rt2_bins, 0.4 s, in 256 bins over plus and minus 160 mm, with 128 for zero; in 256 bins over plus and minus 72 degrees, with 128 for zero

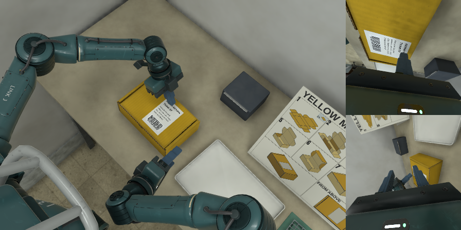R 413 -7 192, 90 8 -42, -43 1 -90, 50. L 567 145 108, -2 -37 -93, 100 -4 -1, 0. Base. Camera 193 -181 1072, 32 27 -91, 69 -72 3

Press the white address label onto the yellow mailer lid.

0 128 128 128 128 128 128 139 122 124 116 128 128 128 255 128 128 128
